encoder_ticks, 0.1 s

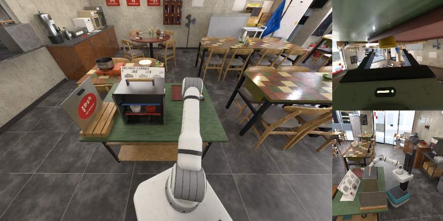R joints 33 62 78 -117 43 -37, 654 -543 54, 27 -89 -38, 96 29 0, 82. Torso joints 479. Base. Head -25 45. Camera -2 115 713, 64 -30 -71, -42 -91 0
2422,2757,2941,713,2532,1622,82,479,0,0,2048,1763,2559

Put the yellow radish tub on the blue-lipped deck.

2433,2796,2891,713,2521,1612,82,479,0,0,2048,1764,2560
